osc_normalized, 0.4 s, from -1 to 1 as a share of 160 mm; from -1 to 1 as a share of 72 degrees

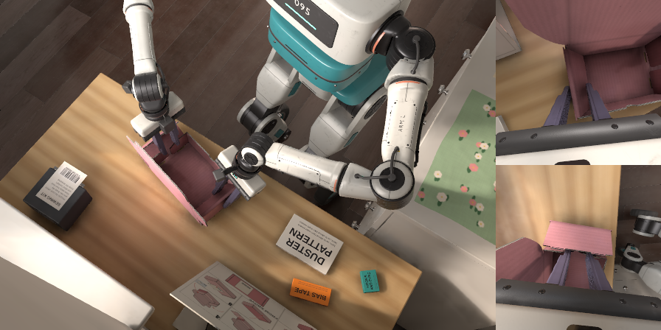R 517 -82 69, 1 11 -99, -100 0 -1, 33. L 503 117 41, 31 -14 -94, -5 -99 13, 34. Base. Camera 786 477 1338, -28 -27 -92, -73 68 2

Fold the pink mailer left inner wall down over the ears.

[0.000, 0.000, 0.000, 0.000, 0.000, 0.000, 0.48, -0.001, 0.022, -0.046, 0.069, -0.037, 0.024, 0.84, 0.000, 0.000, 0.000]
